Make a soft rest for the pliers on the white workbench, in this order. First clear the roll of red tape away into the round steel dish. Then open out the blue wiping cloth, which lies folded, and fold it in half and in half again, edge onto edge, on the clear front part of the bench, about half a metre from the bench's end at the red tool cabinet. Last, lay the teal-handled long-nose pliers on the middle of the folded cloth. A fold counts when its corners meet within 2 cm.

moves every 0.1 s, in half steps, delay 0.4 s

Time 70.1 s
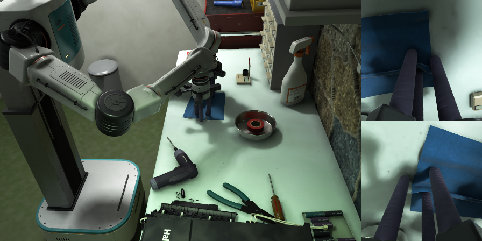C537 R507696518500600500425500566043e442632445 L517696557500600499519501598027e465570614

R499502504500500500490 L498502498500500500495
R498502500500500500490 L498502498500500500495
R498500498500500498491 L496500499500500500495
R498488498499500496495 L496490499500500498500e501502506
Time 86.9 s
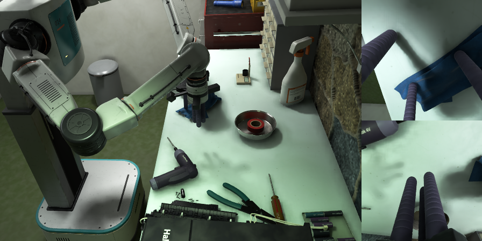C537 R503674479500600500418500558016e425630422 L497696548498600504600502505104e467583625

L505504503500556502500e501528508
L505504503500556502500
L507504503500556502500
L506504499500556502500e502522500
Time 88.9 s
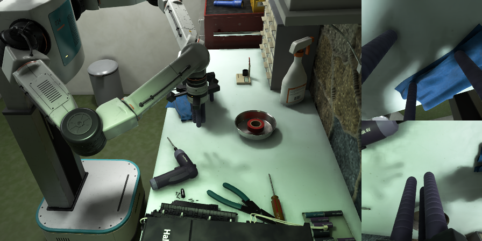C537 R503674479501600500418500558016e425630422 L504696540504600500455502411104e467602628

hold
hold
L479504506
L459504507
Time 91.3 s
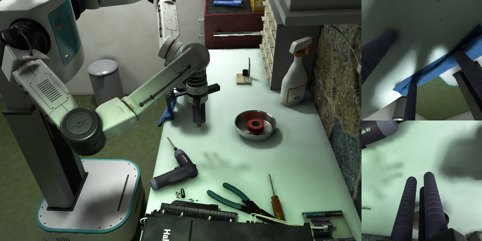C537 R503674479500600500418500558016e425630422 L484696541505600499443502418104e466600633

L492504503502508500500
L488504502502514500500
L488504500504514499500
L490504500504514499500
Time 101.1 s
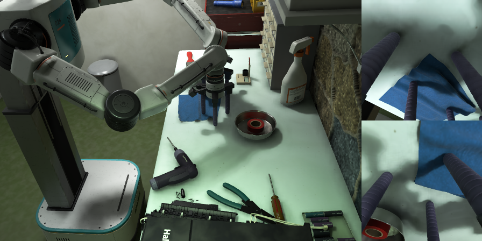C537 R520696515499600495418503558094e444639458 L524696561500600505582503442095e467593628

R447476488498496500460 L497464494502510498485
R422486483498496502470 L491464473502514498500
R407494479500496502464 L486474450500516500468e507500468
R405500477500494502500 L483488436500516500500e511514456
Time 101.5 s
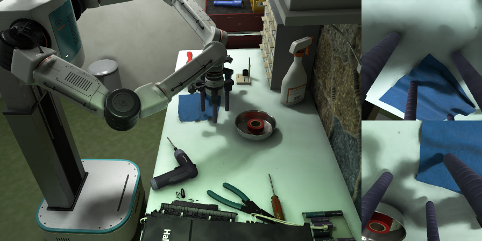C537 R518691515500600495417503556078e444637454 L524695561500600505581503441094e467592629

R414502480499496504483 L485498434500516500460
R437508496499496504500 L486506439500514500460
R462516514 L488510451500510500479
R483520521 L490518467
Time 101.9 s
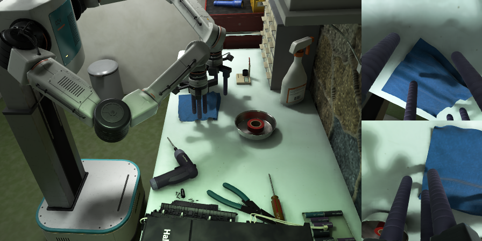C537 R500689510500600494415503553023e435639441 L522689552501600505573503432093e468590624

R495520519 L493524483
R500520512 L493524493
R499518506 L494520499e501522496
R498510502 L496510501
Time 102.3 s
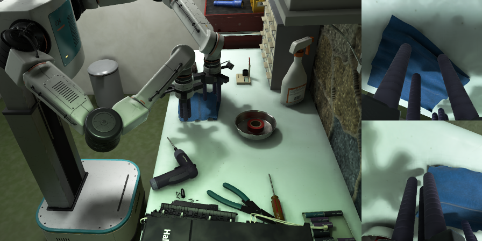C537 R490692512498600493414502552014e432642439 L520692540501600506568503427052e469592614

R498502500500500498508 L496504503500500500508
R496502499 L501504504
R491502495500500500516 L505504503500500500516
R489500496 L507504503
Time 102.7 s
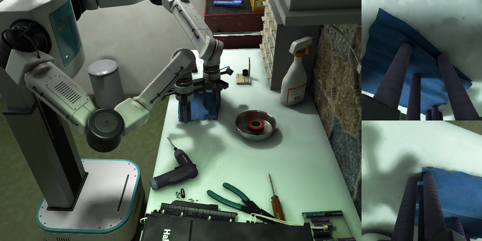C537 R491696513498600493415502552014e432644440 L519696539502600505568503427052e470595614

R491502495500500500507 L507504503500500500508
R491502495 L507504505
R491502497500500500503 L505504505502500500504
R493502497 L505504505
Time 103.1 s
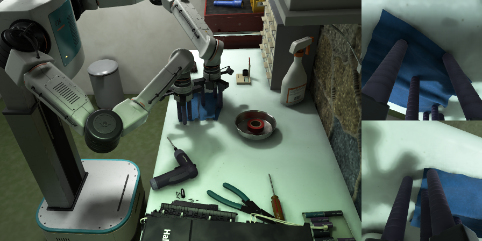C537 R489696513499600493415503552030e431644439 L520696539502600505568502427068e470595613

R493502497 L503504504
hold
hold
hold
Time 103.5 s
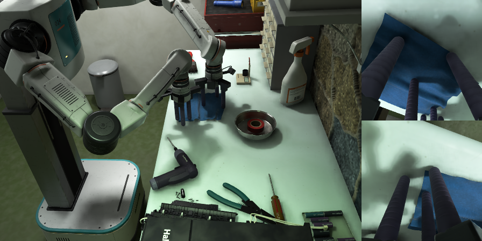C537 R488696512499600494415503552039e430644438 L522696540502600505568502427079e470595613

R500484500500502500500 L499482506498504500500
R504466501500504498490 L496462515496510501507
R521464507499504496487 L492456538496514503500e494486548
R536478512499504496475 L486462559496520503512e489494569
R547492514499504496500 L486476561494530503500
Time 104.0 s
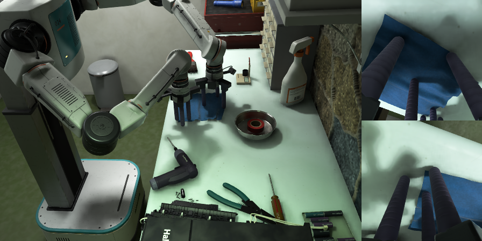C537 R488696512499600494415503552039e430644438 L522696540502600505568502426079e470595614

R545506513499504496500 L486486549496542503500
R527516506 L487492533498554502500
R508522501 L489494520500560500504
R498524498 L490496516502562500500e496520515
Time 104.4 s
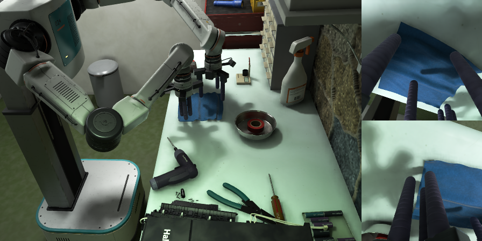C537 R494690513502600494416505555014e434641441 L521687549501600501557500418091e467592628

R498520500500500498512 L490496514500564500500e498524512
R504510497 L490496516500564500500e496522515
R507500495500500500526 L491496518500562500505e495520517
R509500492500500502500 L488498516500564500500e495518517
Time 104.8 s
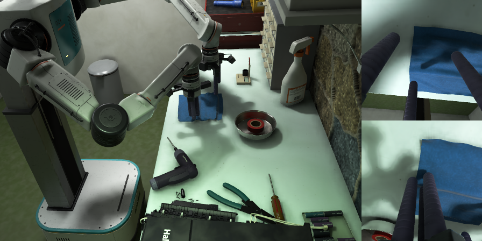C537 R499694514503600493417506556014e435643444 L518686556500600500519500402095e465594635

R512502490500500502525 L492496513500560500500e494512513
R512502490 L493498507500536500500e497512507
R511502490500500502516
R512502490
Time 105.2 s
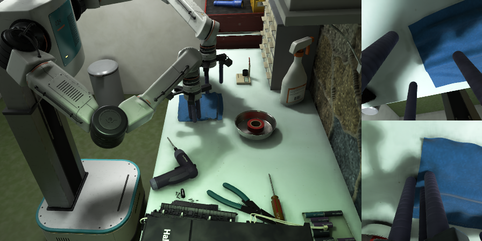C537 R500696514503600493417506556039e435643444 L517686559500600500470500405100e464597640

R512502490500500500516
R512500490
R512502490498500498516
R512500490
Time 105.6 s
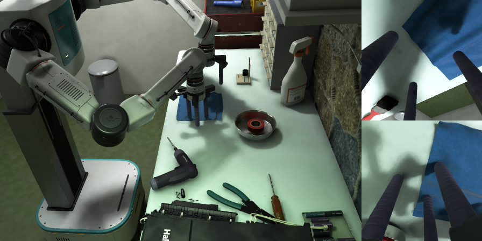C537 R504696512501600494417504556070e436642445 L516685561500600500449500414100e463598641

R511502490500500500516
R512502488
R511502490
R507500493
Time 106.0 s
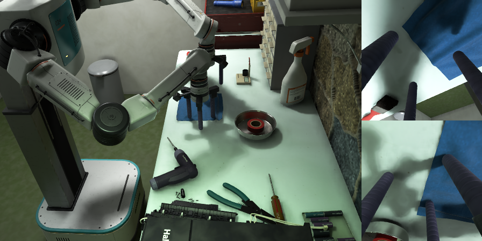C537 R507696510500600494417504556100e437641445 L516685561500600500450500414100e463598641

R502498498
R500480498e503500504
R497460496502502498490e504490497
R493450485504502499491e499482482
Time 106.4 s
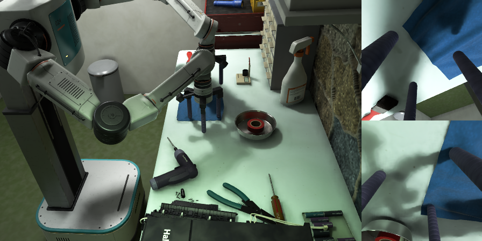C537 R509696508500600494417503556115e437641445 L516685561500600500450500413100e463598641

R489448469504500499474 L496498499
R482452450506500499500 L491500481500502500500
R477458437506502501477 L485500460500506500500
R480470440504502501500 L478504443502506500500
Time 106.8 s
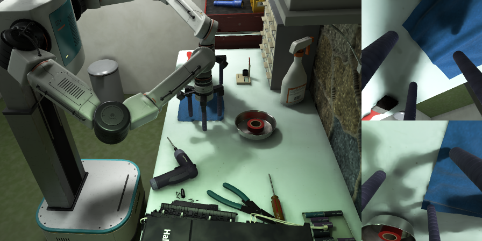C537 R509690507500600495418503557112e437639443 L516685561500600500450500413100e463598641

R485478458 L473506434502506500500e514510453
R491488481502500502500 L473506434500508500500
R497494496 L475504437498508500500
L479504449
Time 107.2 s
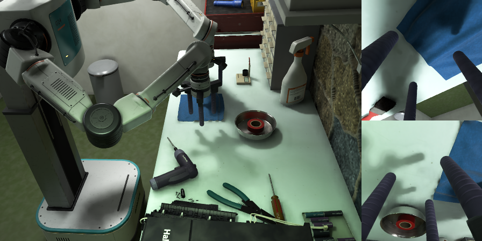C537 R506681495501600499418501558081e431635432 L514686555500600500448500415100e465598636

L484502464500504500500
L491500481
hold
hold
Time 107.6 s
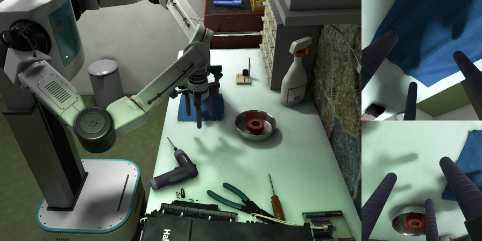C537 R504679492500600500418500558081e430634430 L508687540499600500443500418100e468599626

hold
hold
L498514500e501520494
L498530498e501532492
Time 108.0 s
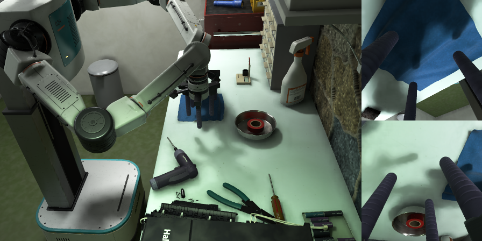C537 R504679491500600500418500558081e430634430 L507688537499600501442500418100e468599623

L498532498
L500524498
L498520500
L496516501500496498500
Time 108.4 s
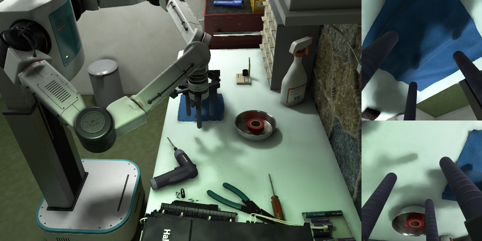C537 R504679492500600500418500558081e430634430 L507690537499600500442500418100e468602623

L498508500500478498500
L496504503500460500500
L497504505500450500500e500498498
L497504505500446500500
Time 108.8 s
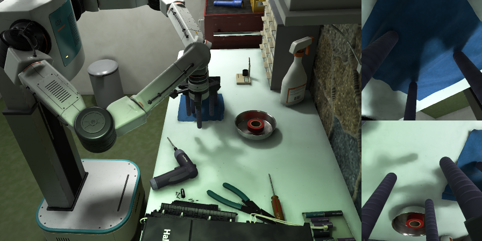C537 R504679492500600500418500558081e430634430 L507696536499600500443500418100e468604622

L497504505500446500500
L497504505500448500500
L497504505500448502500e500496498
L497504505500448502500
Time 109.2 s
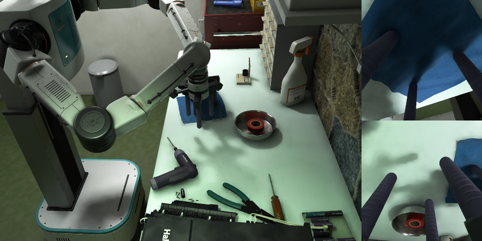C537 R504679491500600500418500558081e430634430 L507696536500600500469500405100e468602622

L497504505500448500500
L495504505500446500500e501494496
L495504505500446502500
L497504505500448500500
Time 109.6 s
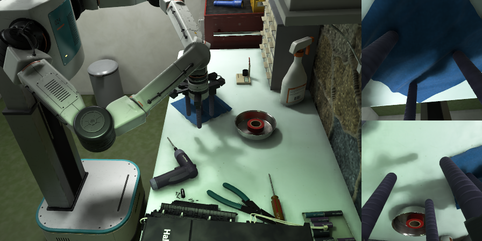C537 R504679492500600500418500558081e430634430 L507696537500600500508500400100e469599621

L497504505500448500500
L495504505500446502500e501498494
L496504503500446500500
R499498504 L497500505500452500500
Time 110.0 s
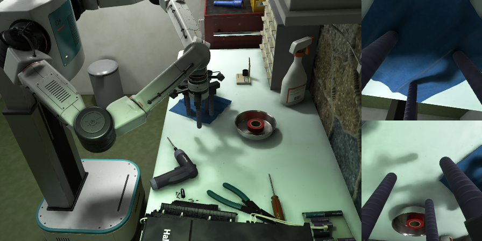C537 R504679492500600500418500558081e430634430 L506696537500600500546500411100e469595620

R496504515 L495482507500470500500
R494510527 L498464511498488500492
R495512543 L501456528498498500493e493482532
R498512559500500498497 L502460550500502500483e491488544
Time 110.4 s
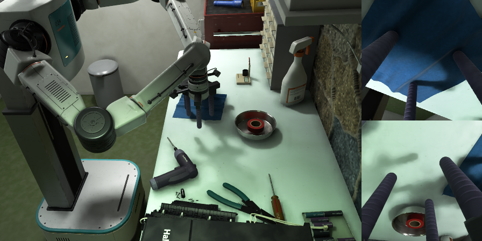C537 R504679492500600500418500558081e430635430 L506696537500600500577500436100e469592619

R498514575 L506472572e486490559
R498516585 L506482582500500502478e482496564
R498514573 L504490570500500502500
R500510551500500500500 L502492548
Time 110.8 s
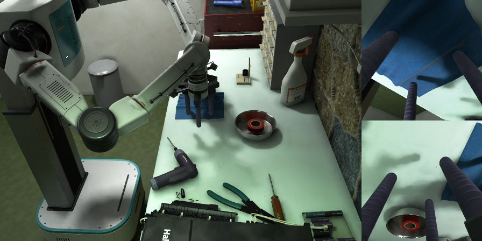C537 R504681499500600500418500558081e433637435 L506689542500600499582500443100e467587626

R500504522 L500494524
R497500507
hold
hold
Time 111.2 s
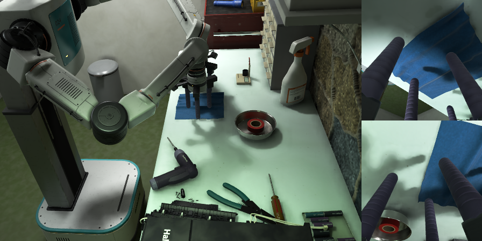C537 R504685515500600500418500558078e438639445 L508686557500600499582500442078e463585639

R497518496500502500500 L500518502500502500500
R497536494 L503538506
R497542494500502500500 L503542506500502500500
R499534494 L501532504e504528497
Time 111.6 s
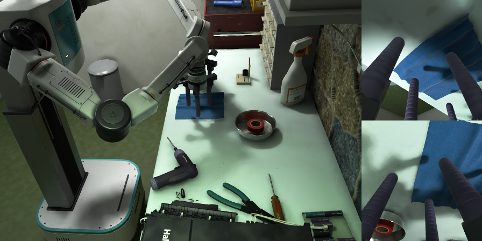C537 R504685517500600500418500558078e438640446 L508686559500600500582500442078e463585639

R497526496500502500500 L498526502
R498518500500502500488 L498520502500500498487
R499510504 L497510496
R499504506500500498490 L497504494500500500490
